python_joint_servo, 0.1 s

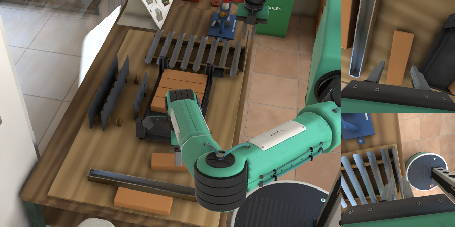R joints 105 78 -108 139 -91 85 -34, 372 -324 121, 0 0 -100, -100 -9 0, 20. L joints 105 56 -119 123 -92 72 -99, 471 262 67, 0 0 -100, 27 -96 0, 66. Torso joints 640. Base. Camera 252 1129 1121, 19 -68 -71, -96 -29 2
right.servo_j([1.826, 1.355, -1.879, 2.431, -1.588, 1.492, -0.593])
right.gripper.move(0.020)
left.servo_j([1.833, 0.981, -2.074, 2.147, -1.603, 1.253, -1.729])
left.gripper.move(0.066)
torso.move(0.640)
base.move(0.000, 0.000, 0.000)

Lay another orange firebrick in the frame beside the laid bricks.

left.servo_j([1.817, 0.975, -2.078, 2.139, -1.617, 1.242, -1.727])
